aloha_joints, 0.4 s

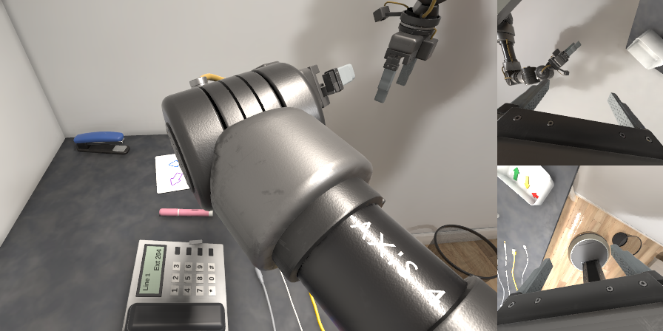R joints 130 -10 -131 103 -35 29 -157, 457 15 259, 0 0 -100, 0 -100 0, 110. L joints 48 77 -44 101 -38 55 96, 484 344 356, 15 -97 -19, 78 24 -59, 110. Torso joints 762. Camera 288 687 545, 49 -57 -66, -73 -68 4
[0.845, 1.341, -0.767, 1.763, -0.668, 0.959, 1.676, 1.00, 2.266, -0.179, -2.285, 1.802, -0.615, 0.498, -2.742, 1.00, 0.762]

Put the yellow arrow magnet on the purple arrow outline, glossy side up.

[1.168, 0.974, -1.183, 1.561, -0.781, 1.020, 1.823, 1.00, 2.263, -0.178, -2.286, 1.804, -0.615, 0.495, -2.742, 1.00, 0.764]
